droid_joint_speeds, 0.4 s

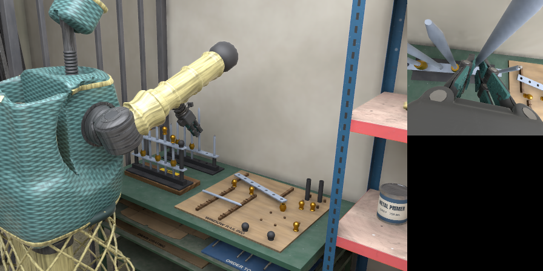R joints 113 5 54 100 -113 -61 111, 797 135 199, 61 -6 -79, -10 -100 0, 11. Torso joints 776. Base. Camera -709 -1331 915, 69 65 -33, 69 -73 0

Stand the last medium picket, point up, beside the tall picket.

[-0.15, -0.05, -0.08, -0.05, -0.17, 0.03, 0.13, 1.00, -0.002, 0.000, 0.000, 0.000]
